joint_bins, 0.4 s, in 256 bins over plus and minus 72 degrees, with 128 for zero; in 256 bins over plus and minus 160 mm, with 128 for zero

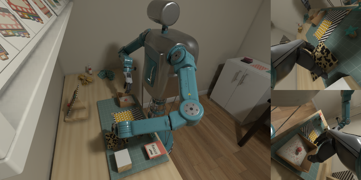R joints 48 39 -78 135 -142 61 172, 299 -25 932, 31 2 -95, -5 100 1, 50, tips 15 14 124, 21 79 125, 4 79 125. L joints 38 64 -50 86 106 -57 -91, 444 347 879, 21 1 -98, -4 100 0, 96, tips 15 9 124, 21 -101 125, 4 -102 125. Torso joints 369. Base. Camera 491 807 1550, -25 -77 -59, -96 29 3

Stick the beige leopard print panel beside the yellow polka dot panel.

128 128 128 128 128 128 128 134 128 128 128 128 128 128 128 128 128 133 133 123 136 129 129 135 214 128 128 128 128 128 128 128 128 128 128 128 128 128
